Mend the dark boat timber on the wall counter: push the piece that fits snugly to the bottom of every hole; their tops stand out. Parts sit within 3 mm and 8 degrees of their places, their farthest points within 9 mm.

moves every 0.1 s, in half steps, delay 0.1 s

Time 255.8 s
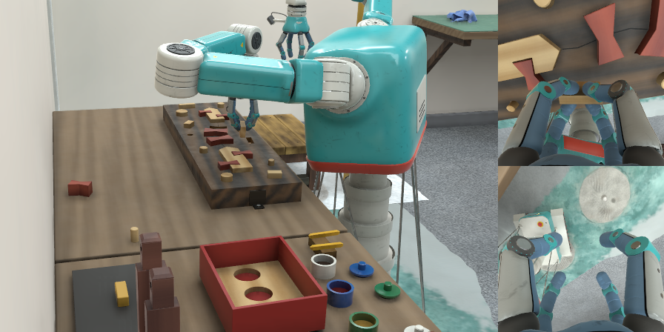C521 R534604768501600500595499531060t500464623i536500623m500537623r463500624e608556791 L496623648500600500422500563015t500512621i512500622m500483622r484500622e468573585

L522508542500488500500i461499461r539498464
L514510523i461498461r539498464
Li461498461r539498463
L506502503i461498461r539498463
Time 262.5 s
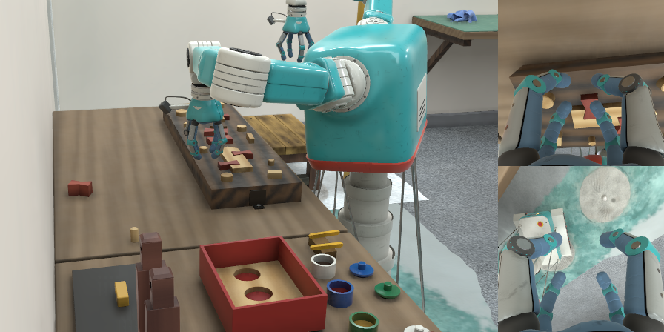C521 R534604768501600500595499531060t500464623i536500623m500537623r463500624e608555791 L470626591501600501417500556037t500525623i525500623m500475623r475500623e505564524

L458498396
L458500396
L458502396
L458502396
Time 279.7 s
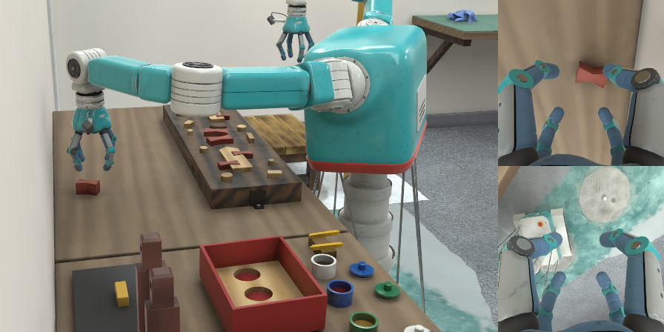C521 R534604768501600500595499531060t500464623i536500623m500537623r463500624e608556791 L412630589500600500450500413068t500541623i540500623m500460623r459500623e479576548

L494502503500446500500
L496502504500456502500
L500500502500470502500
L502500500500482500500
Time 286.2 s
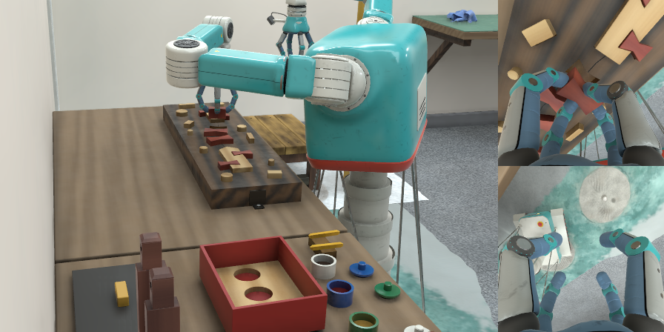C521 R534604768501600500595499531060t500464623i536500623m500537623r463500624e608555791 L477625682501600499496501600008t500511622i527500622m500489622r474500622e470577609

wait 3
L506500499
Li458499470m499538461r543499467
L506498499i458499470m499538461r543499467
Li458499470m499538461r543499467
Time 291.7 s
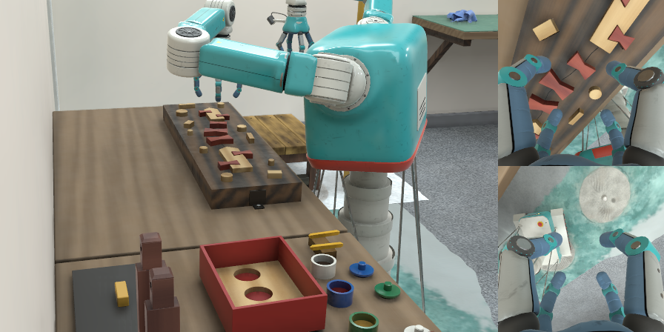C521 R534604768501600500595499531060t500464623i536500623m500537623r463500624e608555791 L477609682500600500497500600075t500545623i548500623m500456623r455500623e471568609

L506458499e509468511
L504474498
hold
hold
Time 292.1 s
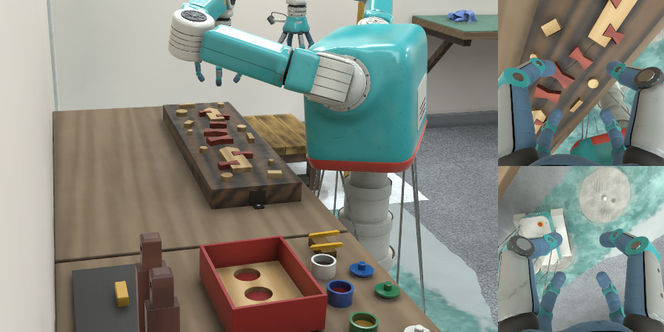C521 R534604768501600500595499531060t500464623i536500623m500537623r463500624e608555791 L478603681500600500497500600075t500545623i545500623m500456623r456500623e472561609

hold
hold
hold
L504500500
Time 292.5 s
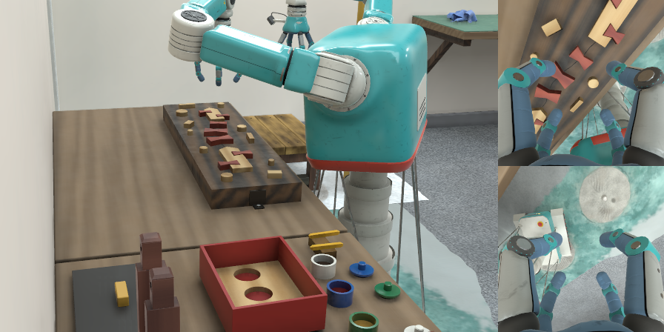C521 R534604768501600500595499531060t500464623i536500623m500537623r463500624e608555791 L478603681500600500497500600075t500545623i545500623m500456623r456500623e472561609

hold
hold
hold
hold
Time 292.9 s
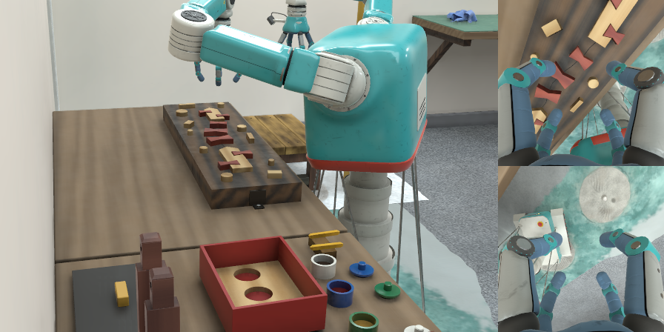C521 R534604768501600500595499531060t500464623i536500623m500537623r463500624e608555791 L477603682500600500497500600075t500545623i545500623m500456623r456500623e472561609

done
